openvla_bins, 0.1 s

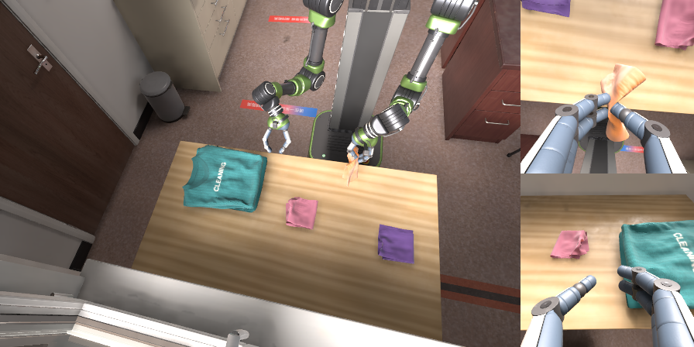R 65 -102 1254, -9 95 30, -99 -13 11, 30, tips 0 -24 145, 12 23 146, -12 23 146. L 393 -65 1181, 8 58 81, -97 -14 20, 0, tips 0 11 145, 12 -4 147, -12 -4 147. Base. Camera 2022, -11 -44 -89

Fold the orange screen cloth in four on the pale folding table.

128 128 128 128 128 128 61 128 128 128 128 128 128 128 128 128 128 128 128 128 128 128 0 128 128 128 128 128 128 128 128 128 118 105 128
